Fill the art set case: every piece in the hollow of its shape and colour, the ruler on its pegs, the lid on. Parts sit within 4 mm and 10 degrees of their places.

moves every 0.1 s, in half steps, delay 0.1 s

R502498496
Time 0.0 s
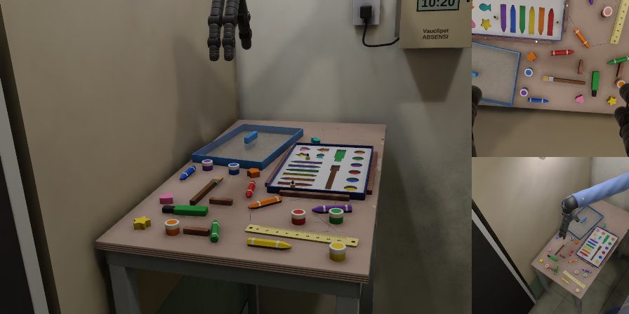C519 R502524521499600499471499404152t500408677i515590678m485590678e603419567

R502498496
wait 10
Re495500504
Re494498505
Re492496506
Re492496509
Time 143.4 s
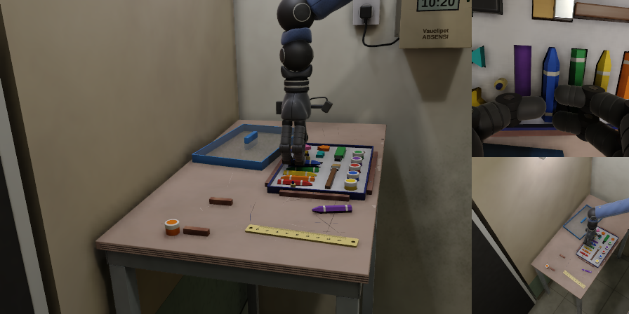C519 R537601544497600491469491405007t500484659i515513660m485513660e632459567

R501498498t500497500i500503500m500503500
Ri500503500m500503500
hold
hold
R502490497i500501500m500501500
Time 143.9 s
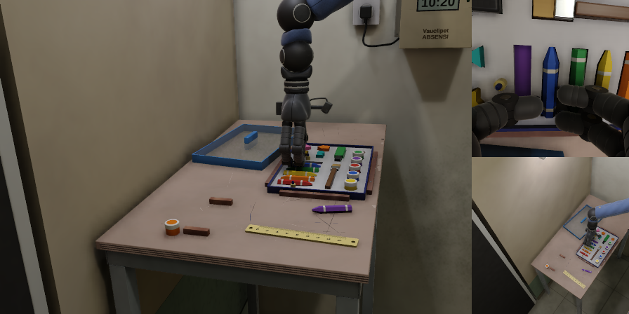C519 R537601544497600491469491405013t500481659i515517660m485517660e632459567

R503480495502498501500t500498500i500503500m500503500
R506468482e503488502
R509462466502496501500e505484503
R513460443502492501500e503488502
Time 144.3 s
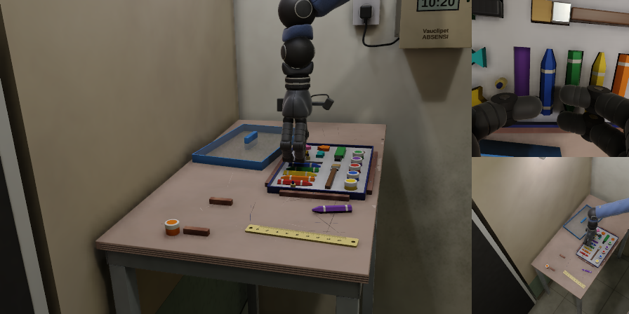C519 R537596542497600492470491405017t500479659i515519660m485519660e633456568

R519466421503490499500e496492500
R522478401504488498500
R525492387504486498500
R529498382504486498500
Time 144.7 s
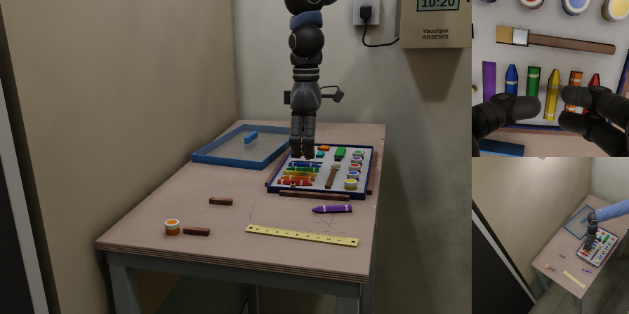C519 R541591523497600494478494403018t500479659i515520660m485520660e630456567

R529498382504486498500e458512489
R529504382504486498500e445514483
R529514385504486498500e440522480
R525520396503486499500e439522477
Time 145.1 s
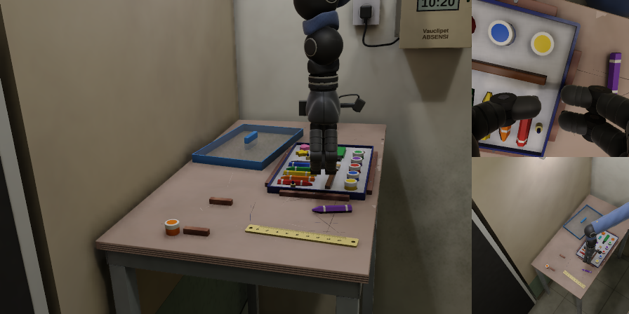C519 R548592497499600498489498401018t500479659i515520660m485520660e618459563

R522520413503488499500
R517514436501492498500
R511508458501496498500
R505502480500498500500
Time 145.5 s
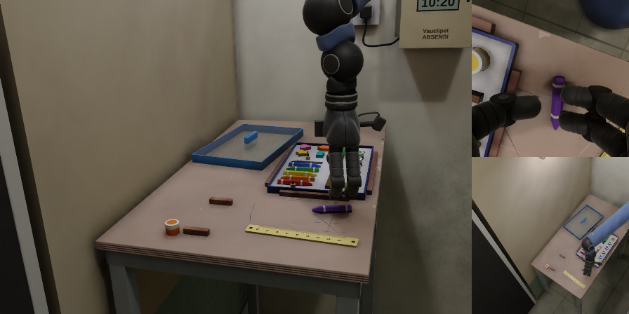C519 R551596481500600500496500400018t500479659i515520660m485520660e609463559

hold
hold
R501508498
R500518500
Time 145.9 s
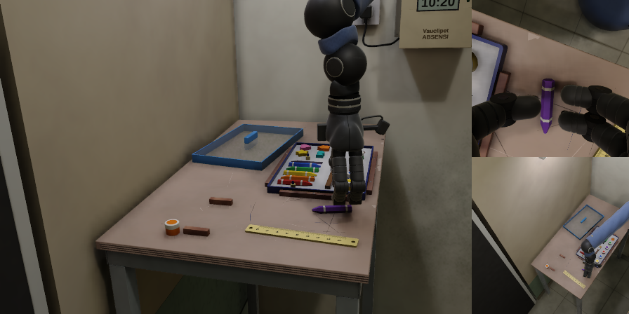C519 R552597479500600500497500400018t500479659i515520660m485520660e607464558

R500520500
R498516499
R499512497
R502510497t500505500i500496500m500496500
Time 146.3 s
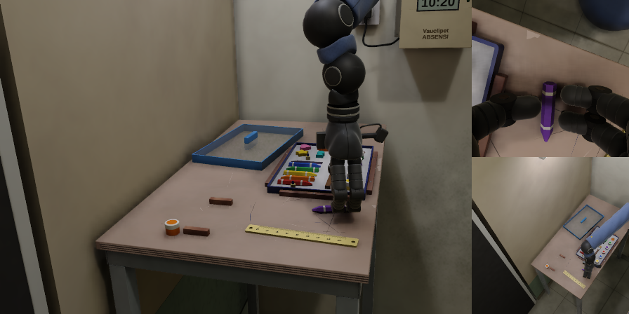C519 R551602479500600500497500400018t500479659i515520660m485520660e607467558

R504506498t500506500i500495500m500495500
R502502497i500495500m500495500
Rt500504500i500495500m500495500
Rt500503500i500495500m500495500
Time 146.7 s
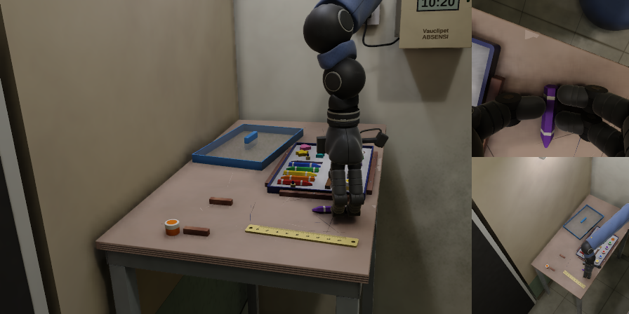C519 R552603479500600500497500400008t500484659i515515660m485515660e607468558

Rt500499499i500499499m500499499
Rt500501497i500499498m500499498
Rt500503497i500498498m500498498
R501490498t500504498
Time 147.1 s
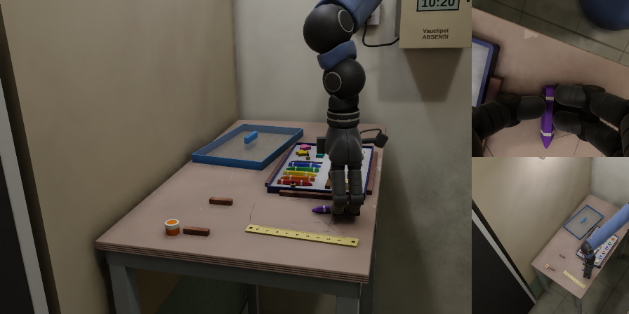C519 R552603479500600500497500400007t500484658i515514660m485514660e607468558

R502482501t500505498i500497499m500497499
R502474513500502500500
R500466531500504500500i500496499m500496499
R499456556497506501500e555464526
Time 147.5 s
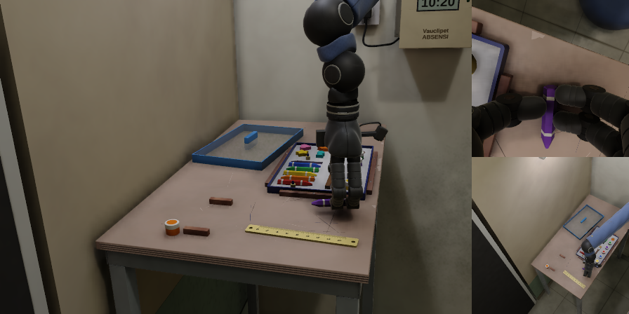C519 R552598483500600500496500400007t500484658i515514660m485514660e611465560

R498454578497510501500i500496498m500496498e572460531
R497468598497512501500e582468530
R494484611496514500500e582480526
R495494618496516500500e580486522
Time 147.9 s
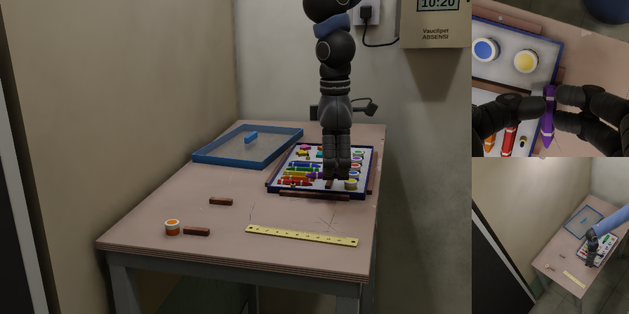C519 R551592504499600496487496401007t500484659i515513660m485513660e628457566

R495496618496514502500e571486517
R495496618496514502500
R497500615497514501500
R497510603497514501500
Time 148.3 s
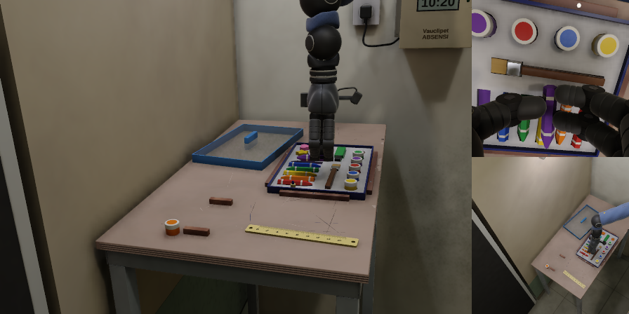C519 R549592531498600493476492403007t500484659i515513660m485513660e641455569

R497520587497512501500
R498524562499508502500e504502500
R500520539500504500500e494506499
R499512518502502501500e494506499
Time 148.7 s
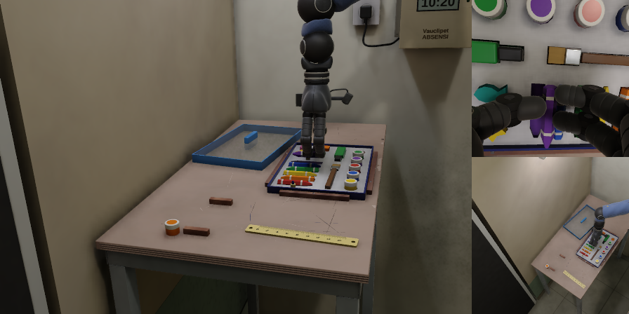C519 R549597547498600490470490405007t500484659i515513660m485513660e643456569

R501508503e498508499
Re498506499
hold
hold
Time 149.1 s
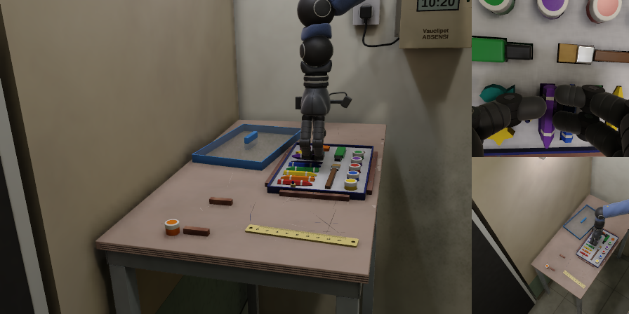C519 R549599547497600491470490405007t500484659i515513660m485513660e643456569

hold
R501498498
R500500500
R500502500
R500500500t500504498i500497499m500497499
